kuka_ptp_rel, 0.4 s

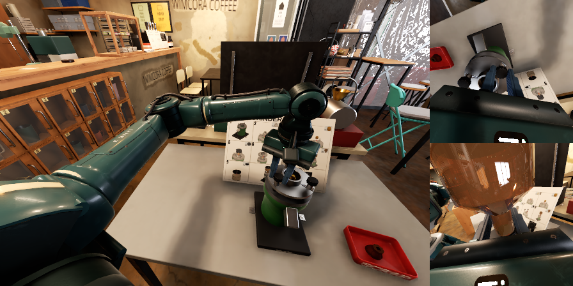R joints 95 76 -105 84 6 73 79, 478 -301 312, 17 98 1, 98 -17 0, 42. L joints 91 18 -79 93 91 -101 -116, 447 29 218, 0 0 -100, 19 98 0, 24. Torso joints 344. Base. Head 29 35. Camera 107 42 529, 72 39 -57, 48 -88 0

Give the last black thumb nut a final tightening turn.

R: GRIP(31.8)
L: PTP_REL {A1 0.02, A2 -0.05, A3 -0.02, A4 -0.07, A5 0.00, A6 -0.03, A7 -0.30}
L: GRIP(37.3)
